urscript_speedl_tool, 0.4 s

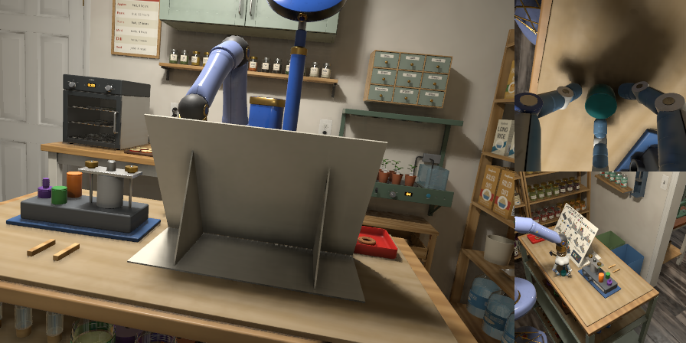R -159 281 912, -1 100 0, -27 0 -96, 50, tips 0 -33 146, 29 16 146, -29 17 146. Base. Camera 313, 2 18 98, 99 -11 0

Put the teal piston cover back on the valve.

speedl(in_tool([0.000, 0.000, 0.000, 0.00, 0.00, 0.00]), a=5)
rq_move(185)
set_thumb([0.000, 0.018, 0.000])
set_index([-0.014, -0.009, 0.000])
set_middle([0.012, -0.007, 0.000])
set_base([0.000, 0.000, 0.000])
